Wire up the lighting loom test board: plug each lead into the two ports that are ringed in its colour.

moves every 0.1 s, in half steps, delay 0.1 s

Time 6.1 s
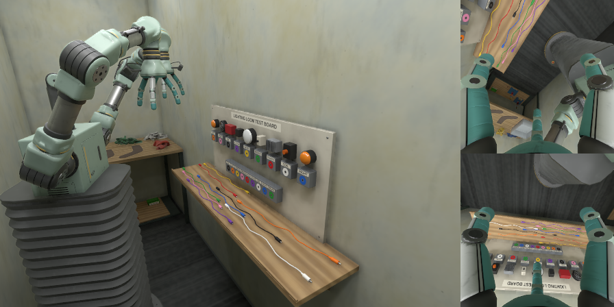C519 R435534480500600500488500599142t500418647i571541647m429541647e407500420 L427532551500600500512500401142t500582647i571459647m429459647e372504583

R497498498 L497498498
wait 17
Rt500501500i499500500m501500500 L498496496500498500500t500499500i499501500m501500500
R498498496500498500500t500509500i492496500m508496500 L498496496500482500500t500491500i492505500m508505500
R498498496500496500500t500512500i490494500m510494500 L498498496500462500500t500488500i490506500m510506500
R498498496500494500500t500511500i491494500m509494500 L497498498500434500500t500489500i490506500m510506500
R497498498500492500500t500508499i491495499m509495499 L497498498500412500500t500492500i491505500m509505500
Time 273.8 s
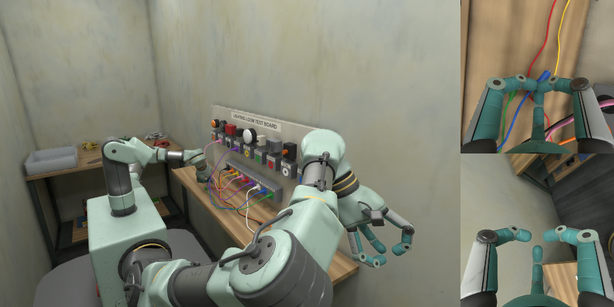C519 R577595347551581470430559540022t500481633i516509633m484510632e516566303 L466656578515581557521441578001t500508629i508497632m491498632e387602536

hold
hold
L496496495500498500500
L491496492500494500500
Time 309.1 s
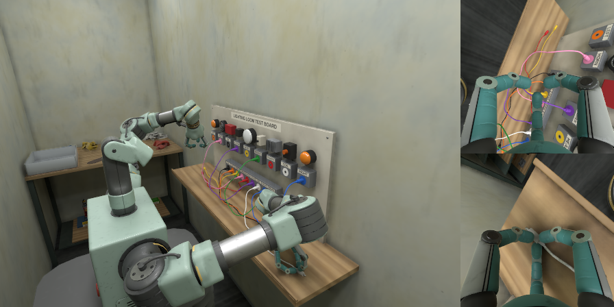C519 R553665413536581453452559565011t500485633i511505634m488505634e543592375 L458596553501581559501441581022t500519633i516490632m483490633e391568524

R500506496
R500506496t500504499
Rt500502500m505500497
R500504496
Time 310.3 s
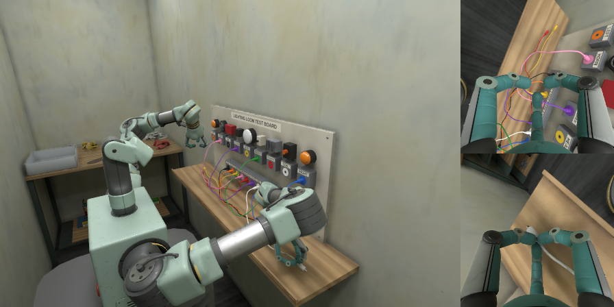C519 R552656412535581453451559565005t500490630i509504632m490505632e541586374 L458595553501581559501441581022t500519633i516490632m483490633e390568524

Rt500504498i491496494m509496494
Ri490496494
Rt500503499i489496493m510496493
Rt500504498i489496492m511496492
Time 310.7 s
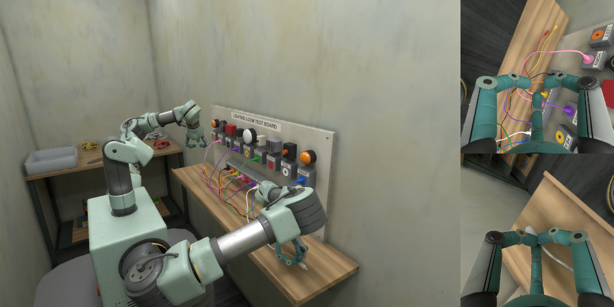C519 R553656413535581453451559565002t500492629i509503632m491503632e541586374 L458596553501581559501441581022t500519633i516490632m483490633e390568524

hold
hold
R491498495500498500500m511495492
R479496493500496500500
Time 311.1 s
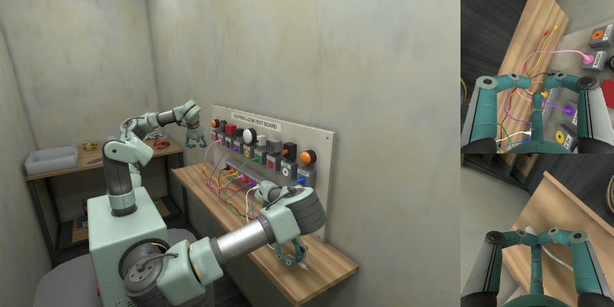C519 R552656413535581453451559565002t500493629i509503632m491504632e541585374 L458596553501581559501441581022t500519633i516490632m483490633e390568524

R459494488500494500500
R441494483500492500500
R422492479498488499500
R413488479498484499500
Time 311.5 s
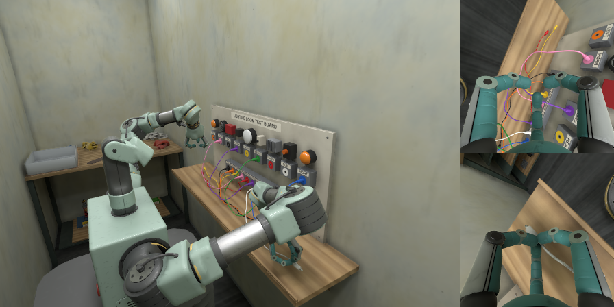C519 R545656411537581454449559562002t500493629i509503632m491503632e541584374 L458596553501581559501441581022t500519633i516490632m483490633e390568524

R414474481498480499500
R428458485498476499500
R448432491498472499500e477452501
R466410499498468496500e469432489
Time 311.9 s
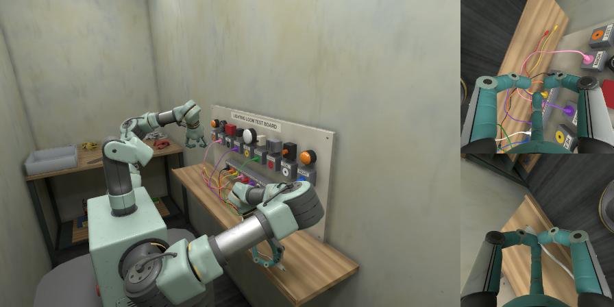C519 R531651408544580459442560555002t500493629i509503632m491503632e538579375 L458596553501581559501441581022t500519633i516490632m483490633e390568524

R481388505498464496500
R493376508498460496500
R499368511498460496500
R500368512498458496500
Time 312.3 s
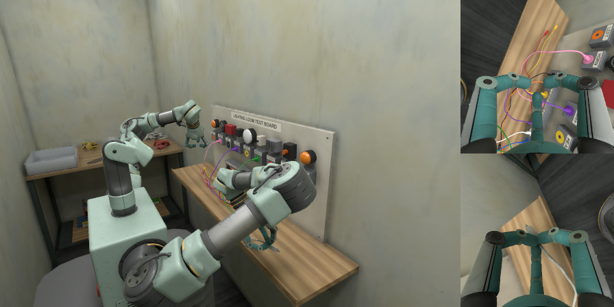C519 R528631410554578469433562539002t500493629i509503632m491503632e530563369 L458596553501581559501441581022t500519633i516490632m483490633e391568524

R499368511498458496500
R499374513498458496500
R501388526498460495500
R503406543500460496500
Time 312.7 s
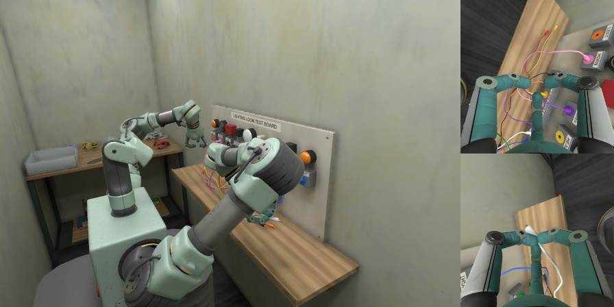C519 R528609413562577483426564520002t500493629i509503632m491503632e519549359 L458596553501581559501441581022t500519633i516490632m483490633e391568524

R506434567500458496500
R509456590500458496500
R511480607498458495500
R512492617500460496500
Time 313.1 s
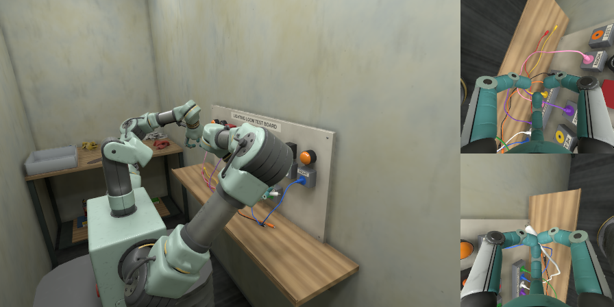C519 R530597426566575499425566501002t500493629i509503632m491503632e516547363 L458596553501581559501441581022t500519633i516490632m483490633e391568524

R512500622501458494500
R512504622503458495500
R512512617503458495500
R514522609502462497500
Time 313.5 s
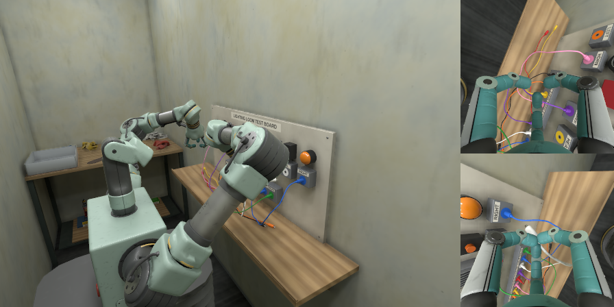C519 R532598449567573516429568482002t500493629i509503632m491503632e518552375 L458596553501581559501441581022t500519633i516490632m483490633e391568524

R522530600502464497500
R532532589504470498500
R540526571504476498500
R543518554504484498500
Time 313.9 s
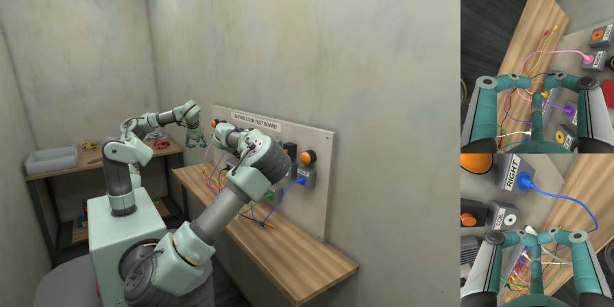C519 R537603468563572530435570469002t500493629i509503632m491503632e523560384 L458596553501581559501441581022t500519633i516490632m483490633e391568524

R535508531
R525502517501496498500
R512498507
R508498502
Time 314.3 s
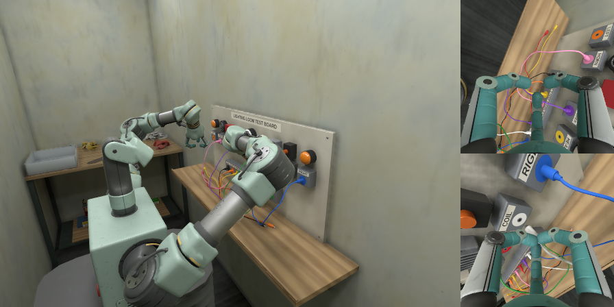C519 R543605474562571534438571466002t500493629i509503632m491503632e524563386 L458596553501581559501441581022t500519633i516490632m483490633e390568524

hold
hold
hold
hold
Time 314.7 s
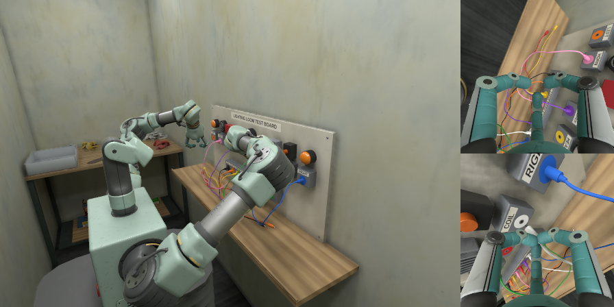C519 R543605475562571534438571466002t500493629i509503632m491503632e524563386 L458596553501581559501441581022t500519633i516490632m483490633e391568524

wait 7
R508496502
R516496509
R518502513
R511506513
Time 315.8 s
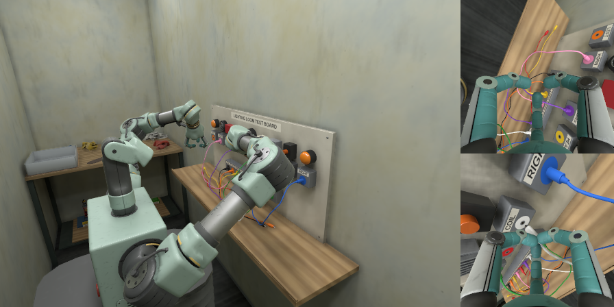C519 R545605476562571534438571466002t500493629i509503632m491503632e525564387 L458596553501581559501441581022t500519633i516490632m483490633e391568524

R504508509501500498500
R502508508
R502506504
R505500503
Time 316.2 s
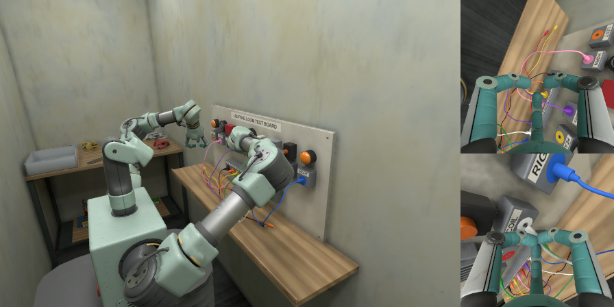C519 R546607478562570534438571466001t500493629i509503632m491503632e525566389 L458596553501581559501441581022t500519633i516490632m483490633e391568524

R507494499
R510492499
hold
hold
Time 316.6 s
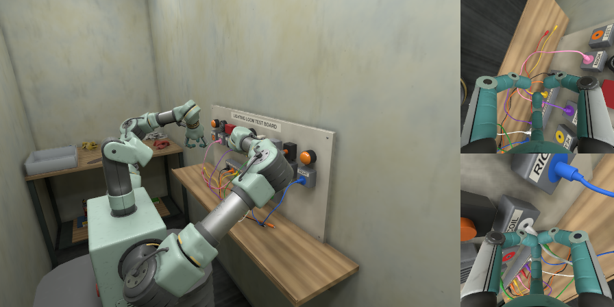C519 R547606478562570534438571466001t500493629i509503632m491504632e525566389 L458596553501581559501441581022t500519633i516490632m483490633e391568524

hold
R504496498
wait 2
R508496502
R513496505503500499500
